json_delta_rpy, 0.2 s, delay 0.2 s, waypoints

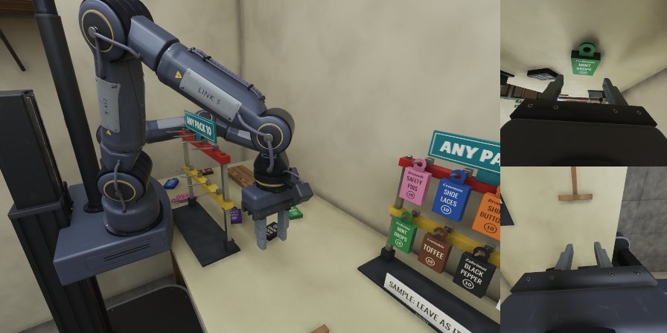R 292 -510 224, 0 0 -100, -100 -5 0, 40. L 608 -168 55, -13 -69 -71, 98 -19 0, 76. Base. Camera 49 -870 559, 44 81 -38, 87 -49 -2

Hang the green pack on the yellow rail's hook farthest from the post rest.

{"right": {"position": {"x": 0.3, "y": -0.3, "z": -0.2}}, "left": {"position": {"x": 0.0, "y": 0.5, "z": -34.3}, "rotation": {"roll": 0.1, "pitch": 0.1, "yaw": -0.8}}, "base": {"forward": 1.0, "left": 0.3, "turn_left": 0.0}}
